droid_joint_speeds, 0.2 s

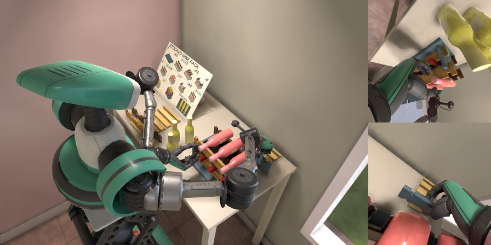R joints 85 35 -102 77 55 -49 59, 628 -156 76, 0 0 -100, 100 1 0, 18, tips 15 29 124, 24 62 126, 7 63 125, -10 40 66, -22 39 59. L joints 86 12 -120 130 10 -97 -48, 361 -34 154, 99 -8 9, -8 22 97, 41, tips 15 -19 124, 23 -75 125, 6 -75 125, -10 -40 66, -22 -39 59. Torso joints 346. Base. Camera -125 -651 1093, 41 58 -70, 82 -57 1

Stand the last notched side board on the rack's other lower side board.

[0.00, 0.00, 0.00, -0.01, 0.00, 0.00, 0.00, 0.83, 0.000, 0.000, 0.000, 0.000, 0.000, 0.000, 0.000, 0.000, 0.000, 0.000, 0.000, 0.000, 0.000, 0.000, 0.000, 0.00, 0.00, 0.00, 0.00, 0.00, 0.00, 0.00, 0.57, 0.000, 0.000, 0.000, 0.000, 0.000, 0.000, 0.000, 0.000, 0.000, 0.000, 0.000, 0.000, 0.000, 0.000, 0.000, 0.000, 0.000, 0.000, 0.00]
